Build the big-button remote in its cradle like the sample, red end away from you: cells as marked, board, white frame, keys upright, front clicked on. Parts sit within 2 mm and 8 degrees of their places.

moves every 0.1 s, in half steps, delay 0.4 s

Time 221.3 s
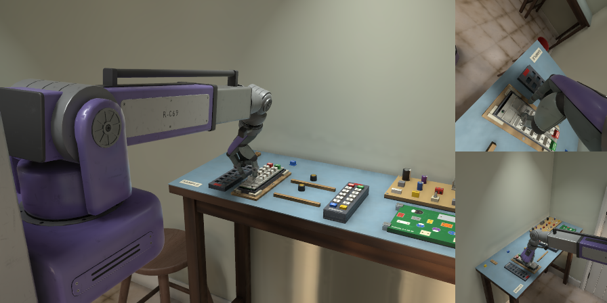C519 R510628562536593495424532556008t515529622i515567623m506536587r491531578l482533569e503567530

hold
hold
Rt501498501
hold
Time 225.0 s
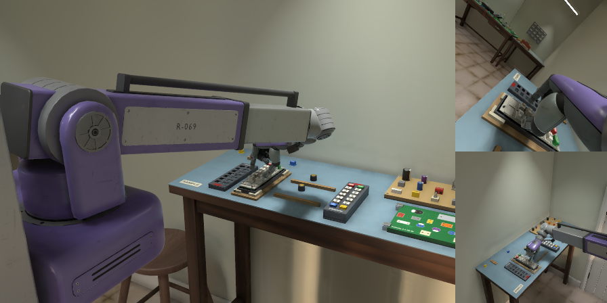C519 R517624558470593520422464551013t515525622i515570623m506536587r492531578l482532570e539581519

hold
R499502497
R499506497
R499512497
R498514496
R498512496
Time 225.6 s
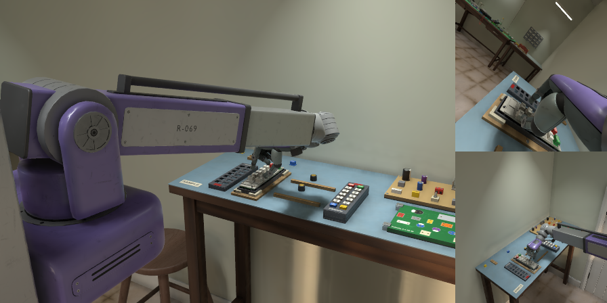C519 R518624558469593521423462551013t515525622i515570623m506536587r492531578l482532570e540581519

R498506499
R497502501
R495500501
R492498502
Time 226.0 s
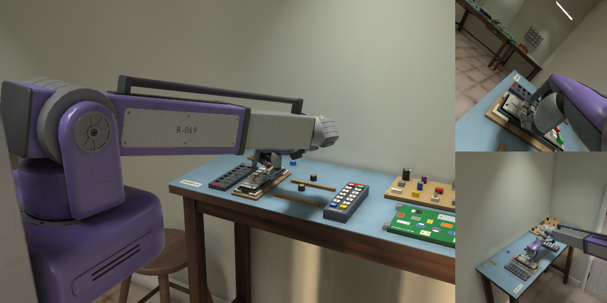C519 R517627557469593521423462551013t515525622i515570623m506536587r492531578l482532570e539584519

R492498502
R494498503
R495498501
R496498500
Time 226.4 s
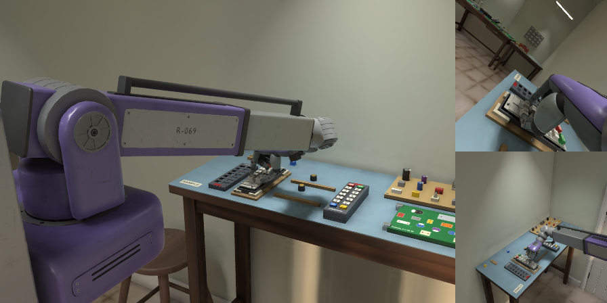C519 R516627558469593521423463551013t515525622i515570623m506536587r492531578l482532570e539584519

R496498495
R497498494
Rt499501500
hold
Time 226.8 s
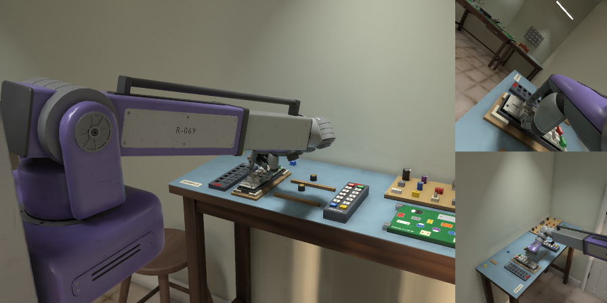C519 R515627559469593521423463551013t515525622i515570623m506536587r492531578l482532570e538584520

R499498497
hold
Rt501500500
hold
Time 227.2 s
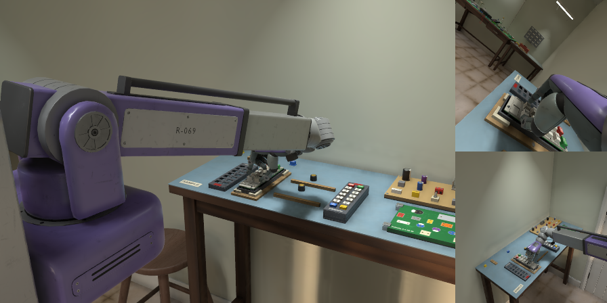C519 R515627558469593521423463551013t515525622i515570623m506536587r492531578l482532570e537584519

R501498498
R505498496
R508496495
R508492495
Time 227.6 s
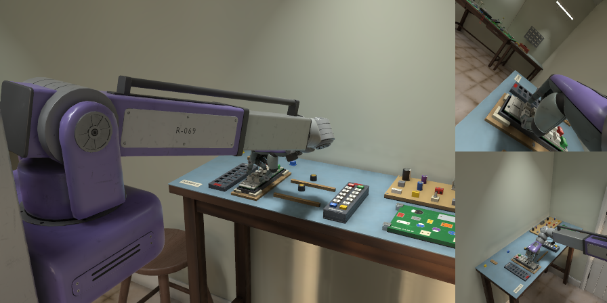C519 R515627558469593521423463551013t515525622i515570623m506536587r492531578l482532570e537584519

R508486498
R510478499
R508476498
R505482499
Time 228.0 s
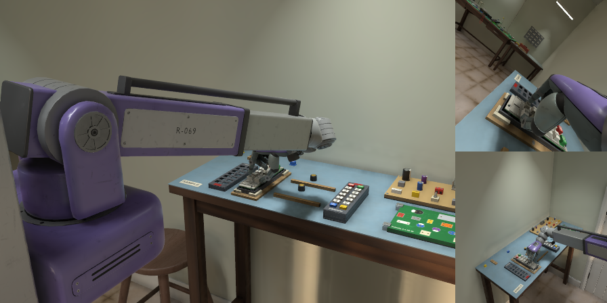C519 R516627557469593521423463551013t515525622i515570623m506536587r492531578l482532570e538584518

R504490498
hold
hold
hold
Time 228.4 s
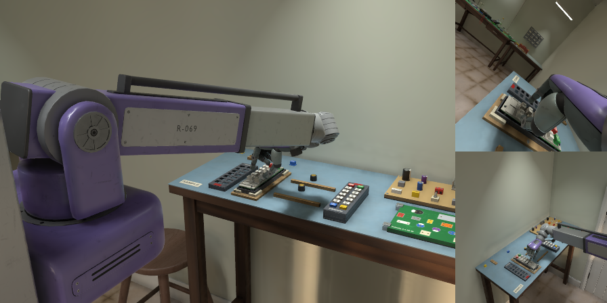C519 R518623557469593521423463551013t515525622i515570623m506536587r492531578l482532570e539581519

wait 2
R504498509500500496500
R512500523499502490500
R525502548496506479500
R533504566494510471500
R530504560495510474500
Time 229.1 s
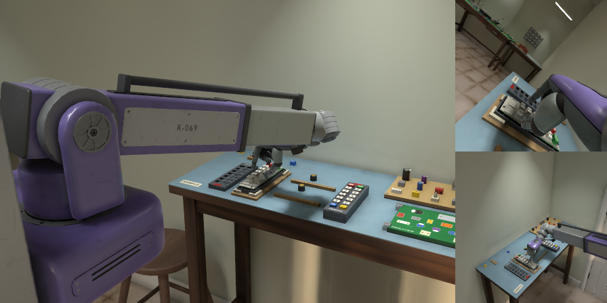C519 R518623558470593521422463551013t515525622i515570623m506536587r492531578l482532570e540580519

R520502540497506482500
R510498518
R504498505
hold
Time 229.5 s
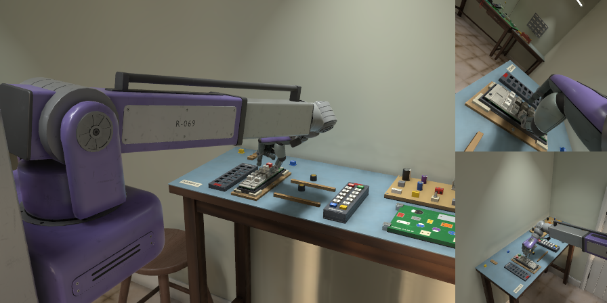C519 R524624569485597518421477556013t515525622i515570623m506536587r492531578l482532570e539576528

hold
hold
B501500500
B508500500
B521500500
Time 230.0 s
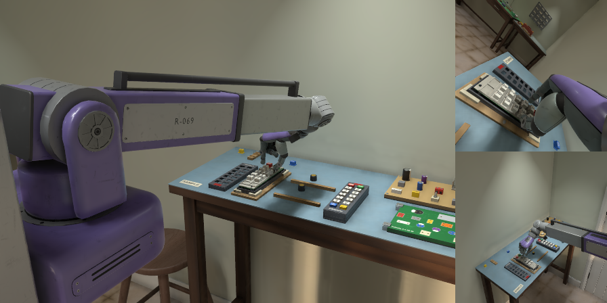C519 R526624571489598518420481557013t515525622i515570623m506536587r492531578l482532570e539575531

B534500500
B542500499
B544500499
B539500500
B528500500
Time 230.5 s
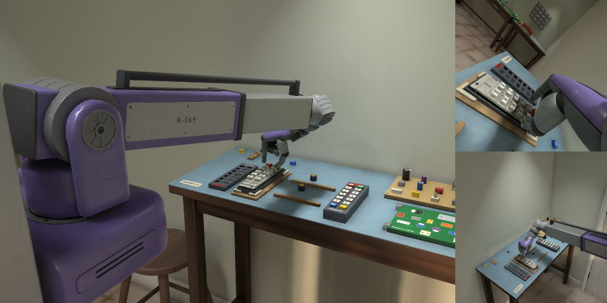C519 R529624576489598518420480557013t515525622i515570623m506536587r492531578l482532570e544575537

R499494495501500498500 B514500500
hold
hold
R500500500
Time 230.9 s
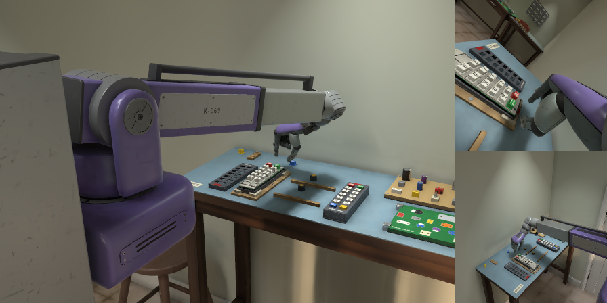C519 R539624591489598518420481557013t515525622i515570623m506536587r492531578l482532570e553575551

hold
hold
hold
hold
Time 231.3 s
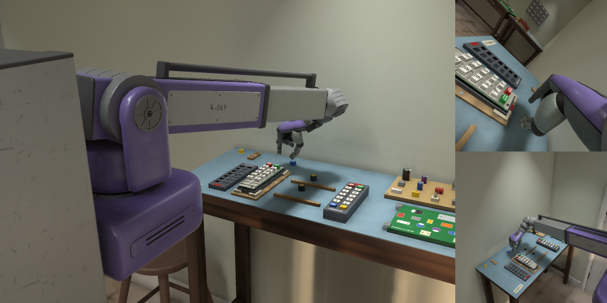C519 R540624592490598518420481557013t515525622i515570623m506536587r492531578l482532570e553575551

R504498505499500497500t499503500i500496500
R510498515500502493500t500502500
R520496537498504485500t500506499i501491499m500499498r500500498l501500499
R529496557495506476500t500502500i500499500m501500500r500500499l501500500
R532500563494506475500t500503500i500497500
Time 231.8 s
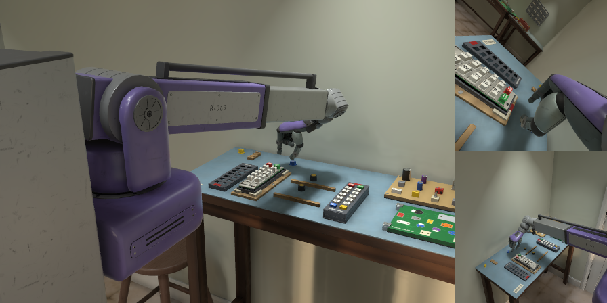C519 R540624592490598518420481557013t515525622i515570623m506536587r492531578l482532570e553575552

R529506557495506476500t500500501i500503500m500501501l500500501
R518522536498504485500
R510534515
R503532502
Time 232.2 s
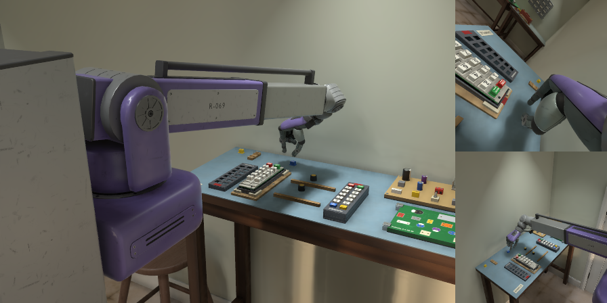C519 R545624601501599516420491560005t515529622i516564622m506536586r492531578l482532570e553572561

R501520498501500498500
R499510497
hold
hold
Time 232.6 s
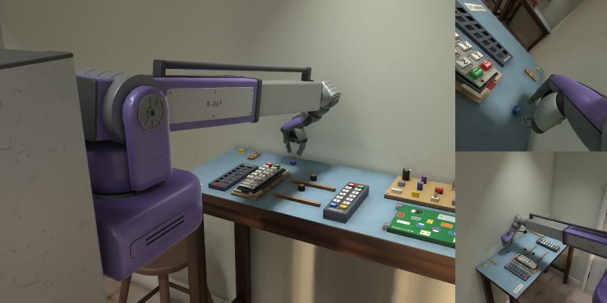C519 R549628607510599513421500562007t515529622i516565623m506537587r492531578l482532570e553574566

hold
hold
hold
hold
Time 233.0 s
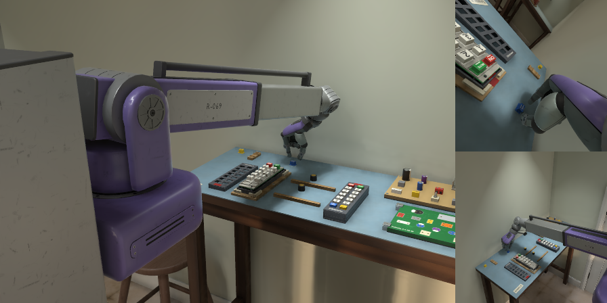C519 R549632607511598514421500562007t515529622i516566623m506537587r492531578l482532570e553577566

R499496497
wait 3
R498500496
R498504496
R496512495
R496518495
R496516495
R498510496t500504500i500498500
R499504497t500507499i501495499
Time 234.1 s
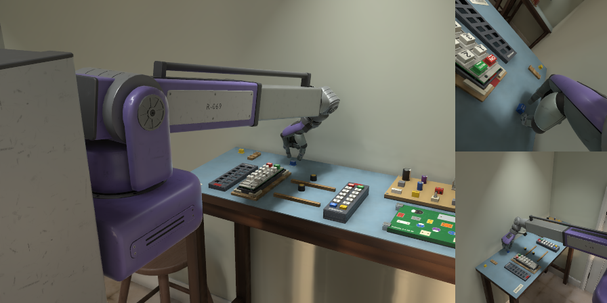C519 R549633607511598514421500562007t515529622i516566623m506537587r492531578l482532570e552578566

R499502497
Rt500505500i500498500
Rt500502499i499502500
Rt501506497i500497499m500499497r500499497l501500498
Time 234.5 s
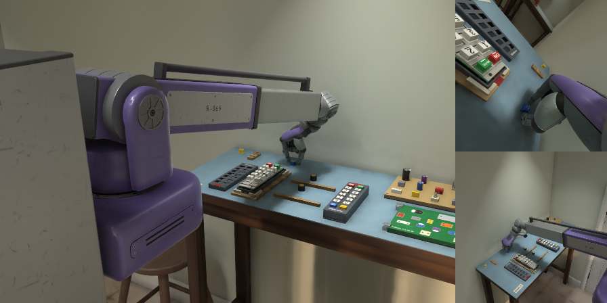C519 R548636606511598514421500562003t515532622i516564622m506537587r492531578l482532570e552580566

Rt501509496i501490498m500498496r500499496l502499496
Ri502489498m500498496r500499496
Rm500498496r500499496l502499496
Rt501511497i502488497m500498496r500499496l501499496
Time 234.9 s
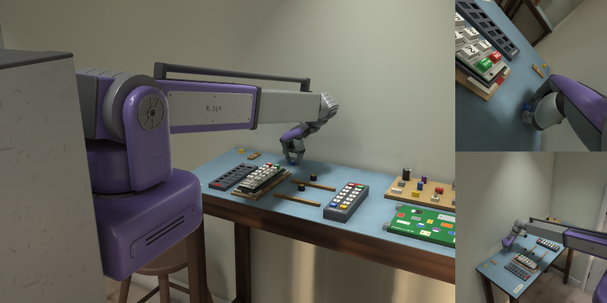C519 R548636606511598514421500562000t515535622i515564622m506536586r492531578l482532570e552580566

R499494497m500499496r500499496l501499496
R499488497m501499496r500499496l501500496
R497474494t501512496m501499496r500499496l501500497
R491454488498500499500m500499496r500499496l501500497
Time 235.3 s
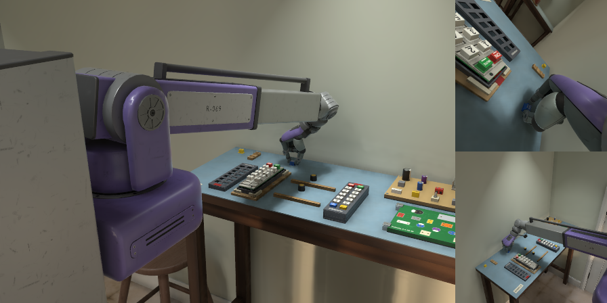C519 R548636606511598514421500562000t515535621i516562622m506534582r492530574l483531565e552580566

R476444470496498500500m500499496r500499496l500500498
R455446446494498499500m500499496r500500496
R439462422491496499500
R425478407489496498500m500500497r500500497l500501499
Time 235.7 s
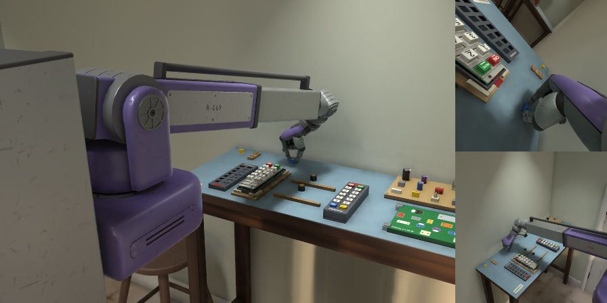C519 R547632605511598514421500562000t515536622i516562622m507533576r492529569l484530560e551577565

R420492399487496499500
R417498397487496499500
R418500396487494499500t502512496m500501498r499501498
R418500398488494497500
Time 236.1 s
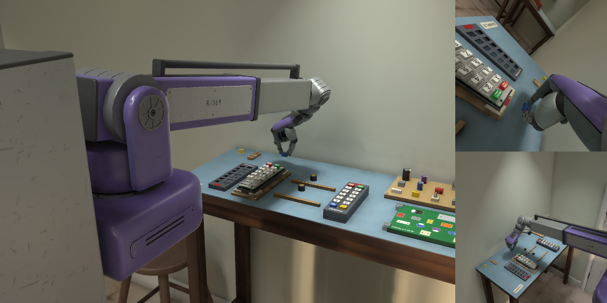C519 R537624592512599509420504560000t515536622i516562622m507532572r492528566l483530558e540568554

R421498402488496497500
R427498408488496497500
R443498427489496498500
R463500453493498500500
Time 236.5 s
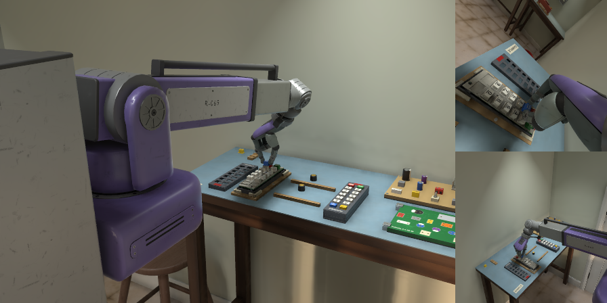C519 R521624572513599501418510557000t515536622i516562622m507533570r492529564l483531557e524567539

R482502475
R493506491497500501500
R498506496
hold
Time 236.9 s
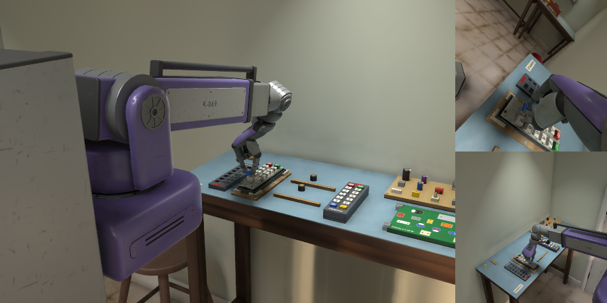C519 R509624557515599495417515554000t515536622i516562622m507533570r492529564l483531557e512565527

hold
hold
hold
hold
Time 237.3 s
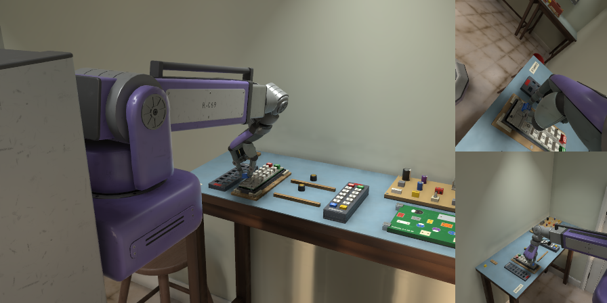C519 R508625556515599494417516554000t515536622i516562622m507533570r492529564l483531557e512566527

R501502498
R502506501
R502512501500502500500
R502514501500504500500
R500512500
R499506502
R501502503
R501500503t501508497i501491498r500500499
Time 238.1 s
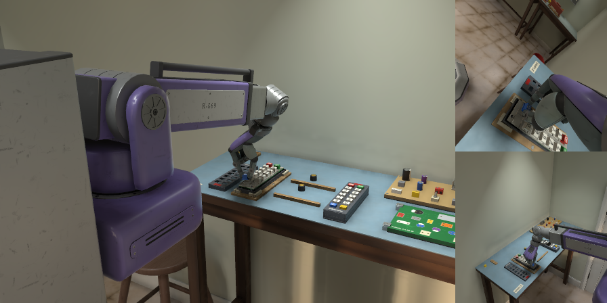C519 R508626557515599494417516554000t515536622i516562622m507533570r492529564l483531557e512567527

Rt500503499i500497499
R500498500t500499500i500501500r499500500
Rr499500500
Rt500499500r500500499
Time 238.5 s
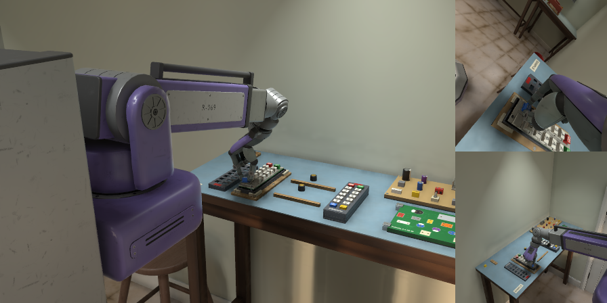C519 R508628557515599493418516555000t515536622i516562622m507533570r492529564l483531557e512569528

Rt500499500i500501500r500500499
Rt500497500i500503500
hold
Rt501497500m500500503r500500503l500500502
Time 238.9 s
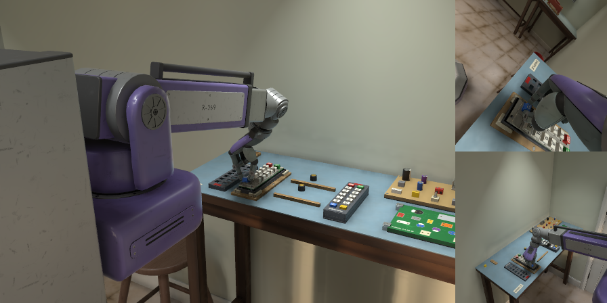C519 R508628557515599493418516555000t515534622i516564622m507533570r491529565l483531557e512569528

Rt500496500i499502501m500500507r500501507l500500506
Rm499502512r500501505l500501510
Ri499500500m500501507l500500505
Rm500501503r500501503l500500505
